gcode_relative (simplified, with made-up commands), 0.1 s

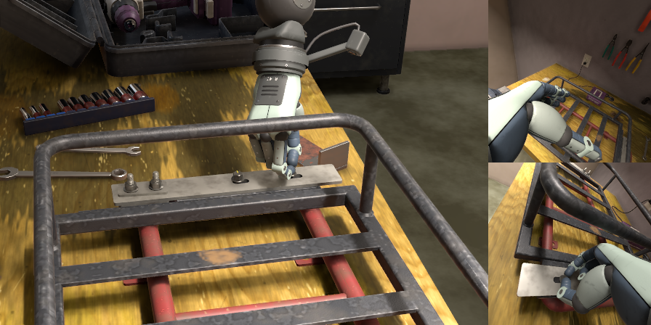R 526 -138 978, -17 12 -98, 84 54 -8, 0, tips 13 31 91, 16 46 93, 5 37 53, -9 36 47. L 516 160 1351, 33 -78 -53, -86 -48 17, 81, tips 13 10 103, 18 -89 104, 3 -89 105, -11 -90 102. Camera 1046 505 1470, -50 -71 -50, -83 56 2

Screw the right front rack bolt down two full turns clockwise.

T1 G91 G1 X0.1 Y0.3 Z0.0 A0.2 B-0.1 C-2.0 S0.0
